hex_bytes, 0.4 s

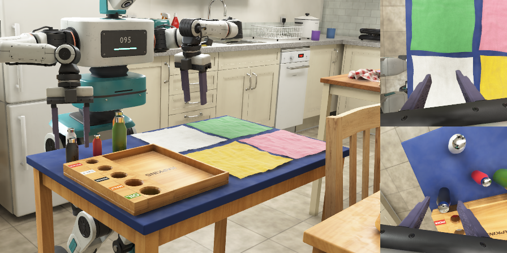R -329 414 1288, 6 98 -20, 95 0 31, 71. L 31 342 1640, 11 99 11, 78 -1 -62, 64. Base. Camera 480, 1 26 97, 100 -3 0

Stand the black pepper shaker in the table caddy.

8328058E98008008007248BF7D584E7CB81D9E380A800800800
